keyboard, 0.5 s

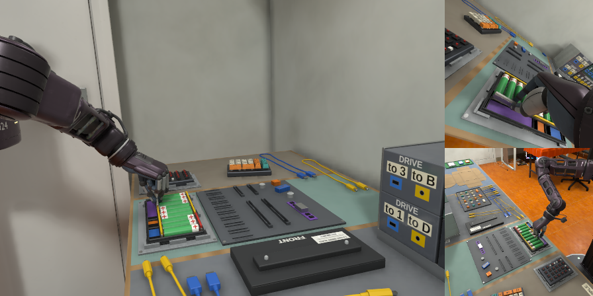R -159 259 679, 3 99 12, 100 -4 8, 0, tips 13 32 104, 14 44 106, 5 37 56, -8 35 49, -18 34 45. Base. Camera 290, -1 22 98, 100 5 0

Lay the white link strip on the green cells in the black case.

> a2 f2 w1 k3 l1
